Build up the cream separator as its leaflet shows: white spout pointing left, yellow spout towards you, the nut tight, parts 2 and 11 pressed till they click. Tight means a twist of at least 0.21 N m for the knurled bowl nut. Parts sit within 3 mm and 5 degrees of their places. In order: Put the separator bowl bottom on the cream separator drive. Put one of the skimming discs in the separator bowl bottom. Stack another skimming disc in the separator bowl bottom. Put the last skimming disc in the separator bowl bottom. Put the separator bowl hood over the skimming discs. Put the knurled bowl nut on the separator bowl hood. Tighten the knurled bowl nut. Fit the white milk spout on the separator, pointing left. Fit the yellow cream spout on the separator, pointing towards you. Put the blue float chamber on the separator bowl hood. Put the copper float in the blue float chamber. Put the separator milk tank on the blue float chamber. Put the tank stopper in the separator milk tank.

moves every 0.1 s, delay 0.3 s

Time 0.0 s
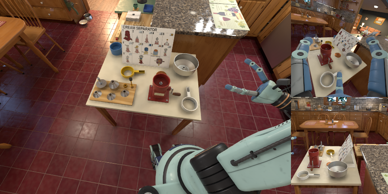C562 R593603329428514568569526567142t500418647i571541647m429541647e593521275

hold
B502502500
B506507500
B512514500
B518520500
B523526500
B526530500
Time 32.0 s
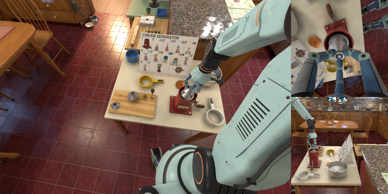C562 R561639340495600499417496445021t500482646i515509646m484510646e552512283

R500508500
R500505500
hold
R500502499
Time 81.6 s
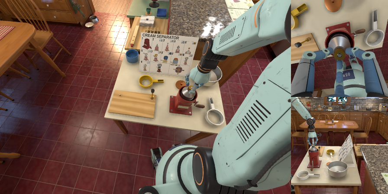C562 R560637340500600500564500423038t500473646i523514646m477514646e551512282

R500500500500449501500
R500500500500449501500
R500500500500450500500
R500500500501448500500
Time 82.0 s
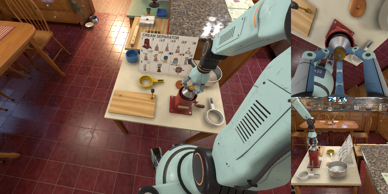C562 R560637340500600500600500500041t500472647i525515647m476514647e550512282

R500500500500448500500
R501500500500449500500
R500500500500449500500
R500500500500449500500
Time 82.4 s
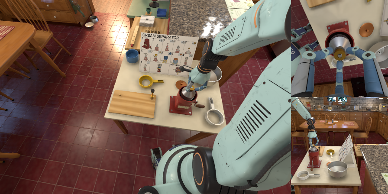C562 R560637340500600500577500563041t500472647i525515647m476514647e551512281

R500500500500448500500
R500500500500449500500
R500500500500449500500
R500500500500449500500
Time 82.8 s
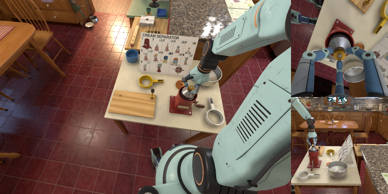C562 R560637340499600500500500600041t500472647i525515647m476514647e551512282

R500500500500449500500
R500500500500448500500
R500500500500448500500
R500500500501450500500
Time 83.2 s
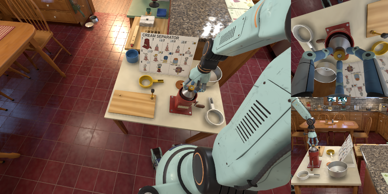C562 R560637340499600500430500571041t500472647i525515647m476514647e551512282

R500500500501449500500
R500500500500453500500
R500500500500471500500
R500500500500490500500
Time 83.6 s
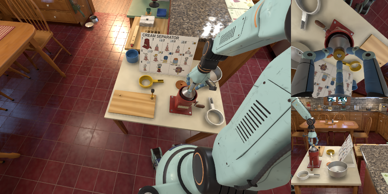C562 R560637340499600500400499500041t500472647i525515647m476514647e551512282

hold
hold
R500500500500503500500t500506500i495497500m504497500
R500501500500506500500
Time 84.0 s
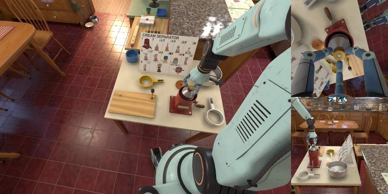C562 R560637340499600500410499456041t500472647i525515647m476514647e551512282

R500501500500507500500t500506500i495497500m504497500
R500500500500507500500t500506500i495497500m505498500
R500500500500507500500t500500499i495497500m505498500
R500500500500510500500i495497500m501500500
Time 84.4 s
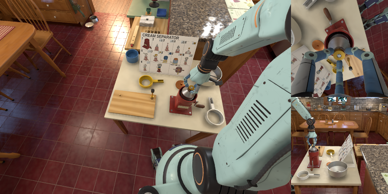C562 R560637340499600500408499460033t500476647i522513647m478512647e551512282

R500500500500526500500t500515494i484491492m515490492
R500500500500543500500t500528486i470484479m529481479
R500500501500551500500t500532482i464481470m536477470
R500500501500552500500t500533479i462479466m538475466
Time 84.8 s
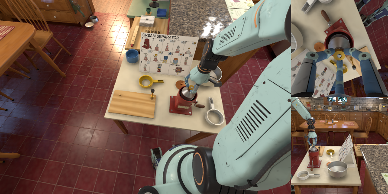C562 R560637340499600500404499472029t500477647i518510648m481512647e551512282

R500500501500553500500
R500499501500554500500i463480467
R500499501500553500500
R500499500500552500500
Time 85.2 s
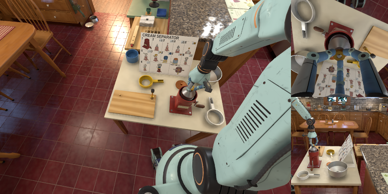C562 R560638340499600500409499542024t500480646i516509646m483513646e551512282

R501499500500553501500m536473466
R501499500500553501500
R501499500500552500500
R501499500500553500500
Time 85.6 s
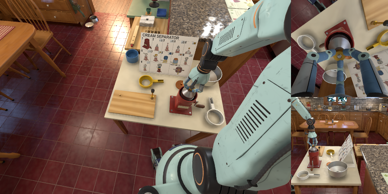C562 R560638340500600500468500595023t500481646i516509646m483513646e551512282

R501499499500553500500
R501499499500550500500
R501499499500531500500t500532480i462481467m536472467
hold
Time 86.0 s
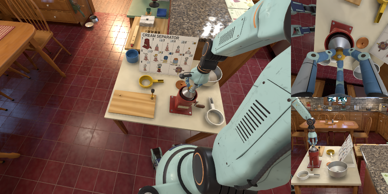C562 R560638340500600500546500589023t500481646i516509646m483513646e551512282

Ri460483467m534470467
hold
R500499499500503500500
R500499499500518500500i460484467m533469467
